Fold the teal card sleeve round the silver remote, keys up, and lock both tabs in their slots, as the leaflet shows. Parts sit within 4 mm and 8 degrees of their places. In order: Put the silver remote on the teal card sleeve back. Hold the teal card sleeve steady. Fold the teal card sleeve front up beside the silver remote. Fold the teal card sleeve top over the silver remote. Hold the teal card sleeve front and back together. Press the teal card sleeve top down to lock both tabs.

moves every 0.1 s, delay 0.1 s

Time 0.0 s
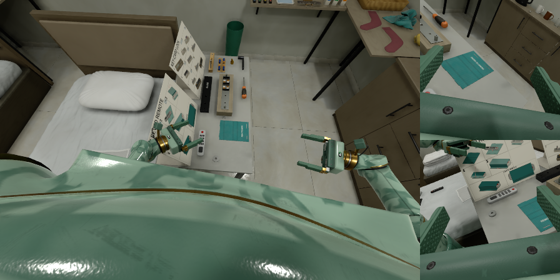C565 R587634303408517535536503593110e614588225 L486645328583520552555482418110e423605236

hold
B500499501
B499496502
B499492505
B498488507
B497484510
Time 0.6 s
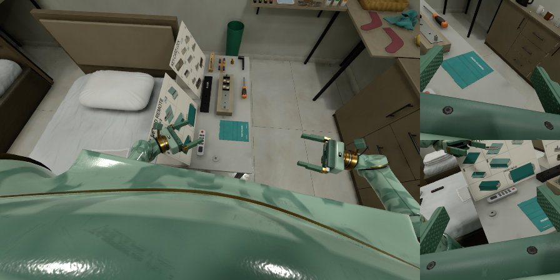C565 R587634303408517535536503593110e615588225 L486645328583520552555482418110e424605236

B496480512
B496476514
B496473516
R501500500 B496470518
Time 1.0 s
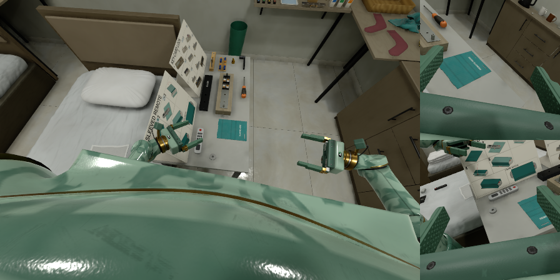C565 R587634303408517535536503593110e616588226 L486645328583520552555482418110e424605236

B495466520
B494463522
B494461523
B494459525
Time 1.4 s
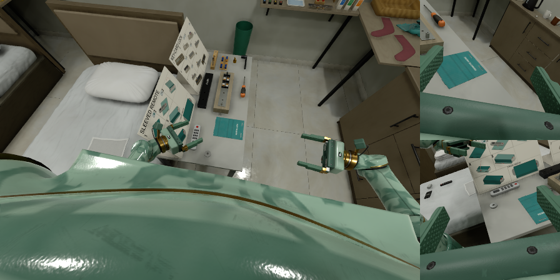C565 R587634303408517535536503593110e616588226 L486645328583520552555482418110e425605235

B494457526
B493455527
B493453527
B493452529
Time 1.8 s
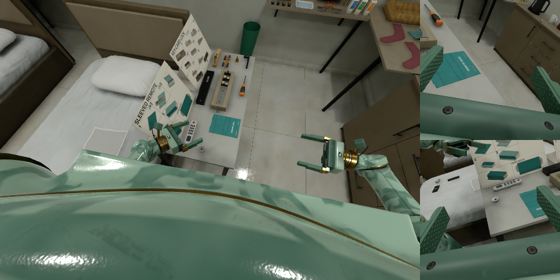C565 R587634303408517535536503593110e617588225 L486645328583520552555482418110e425605235

B493452529
B493452529
B493452528
B493453528
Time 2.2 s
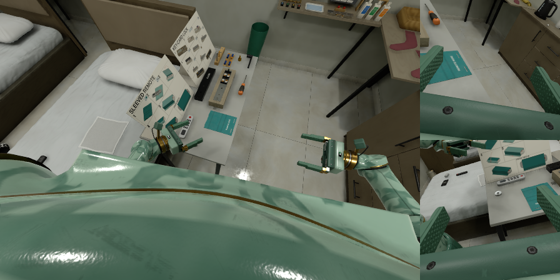C565 R587634303408517535536503593110e616588226 L486645328583520552555482418110e425605235

B493454528
B493454528
B493456526
B493457525
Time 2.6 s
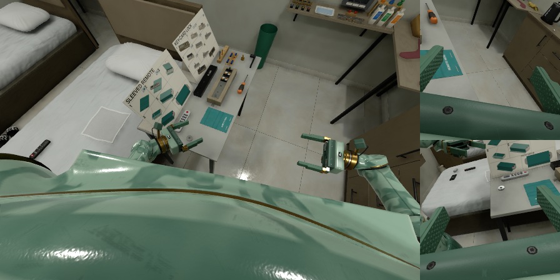C565 R587634303408517535536503593110e616588226 L486645328583520552555482418110e425605235

B494460523
B494463522
B495465521
B495469519
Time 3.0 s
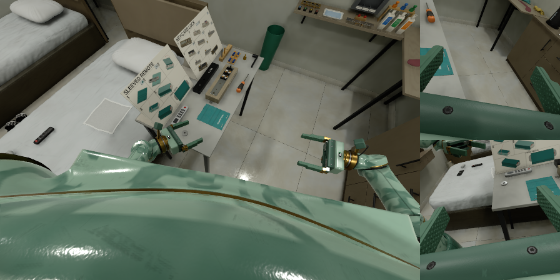C565 R586634303408517535536503593110e615588226 L486645328583520552555482418110e424605235

B496471517
B496475515
B497478513
B497483510
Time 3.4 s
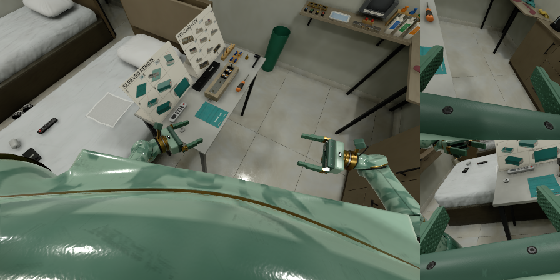C565 R586634303408517535536503593110e615588226 L486645328583520552555482418110e423605236

B498487508
B498491506
B499495503
B500497503
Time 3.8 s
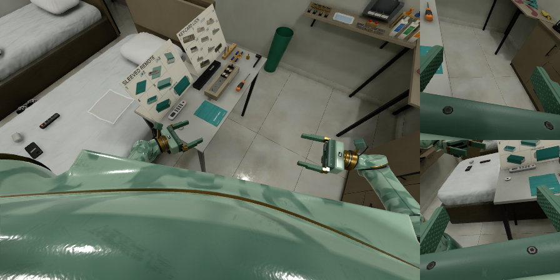C565 R586634303408517535536503593110e614588225 L486645328583520552555482418110e422605236

B502494508
B505488518
B508481528
B511474539
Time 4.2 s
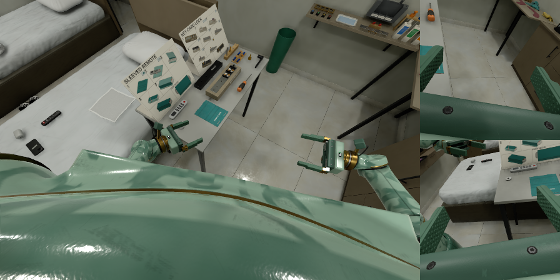C565 R587634303408517535536502593110e616588227 L487645329583520552555482418110e425605236

B514468548
B517463556
B520458563
B522454570
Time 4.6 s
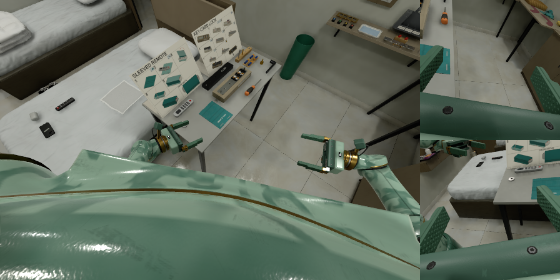C565 R587634303408517535536502593110e617588229 L486645329583520552555482418110e425605235

B523450576
B525448580
B526446582
B527445584
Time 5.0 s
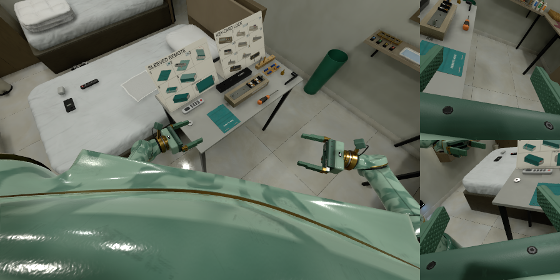C565 R586634303408517535536502593110e617588230 L486645329583520552555482418110e425605235

B527444585
B527445584
B526446582
B524449577
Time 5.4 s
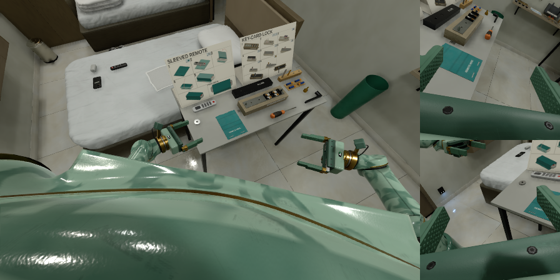C565 R586634303408517535536503593110e617588230 L486645329583520552555482418110e425605235

B522452572
B520456567
B518462559
B515466551
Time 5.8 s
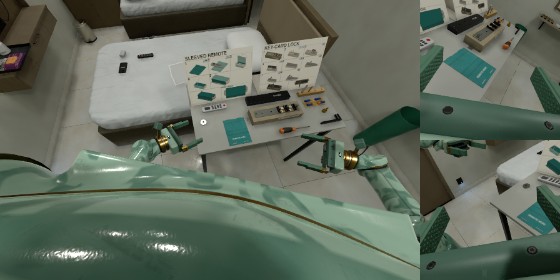C565 R586634303408517535536503593110e615588228 L486645328583520552555482418110e424605235

B512472542
B510478533
B507484523
B503491512
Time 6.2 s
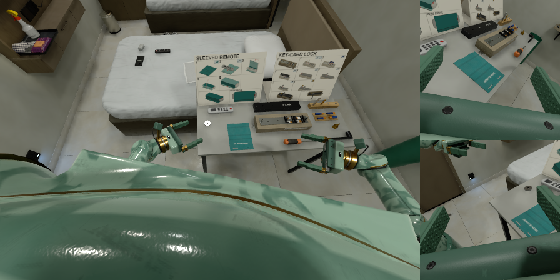C565 R586634303408517535536503593110e614588226 L486645328583520552555482418110e423605236

hold
hold
hold
hold
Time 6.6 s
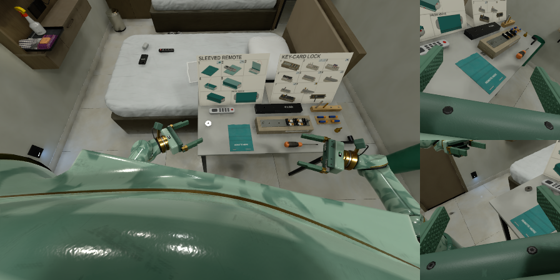C565 R587634303408517535536503593110e614588226 L486645329583520552555482418110e423605237

hold
hold
hold
hold
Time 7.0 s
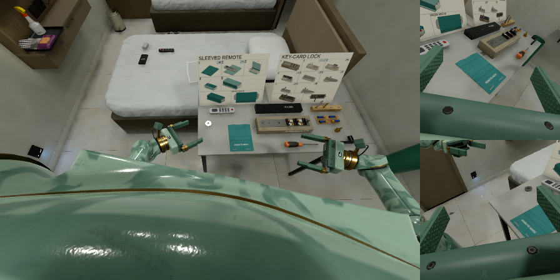C565 R586634303408517535536503593110e614588225 L486645328583520552555482418110e422605236

R499497501500500499500 L505497501503500503500
R500495503500499498500 L511494503506500506500
R500492505500498497500 L517490506511500511500
R500490507499498496497 L520486511515500515496
